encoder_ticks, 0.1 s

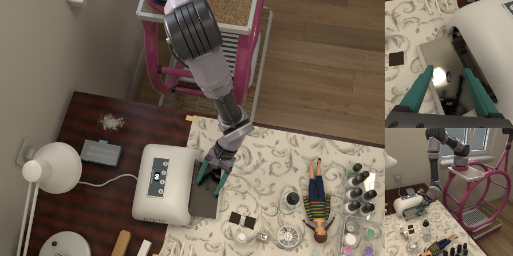R joints -25 64 12 106 82 -51 171, 792 142 795, 59 -25 -77, -39 -92 0, 60. Camera 1077 250 2098, -33 -14 -93, -21 97 -7
1759,2772,2179,3252,2986,1473,3999,60

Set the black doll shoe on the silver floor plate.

1749,2724,2184,3277,3029,1478,3965,60
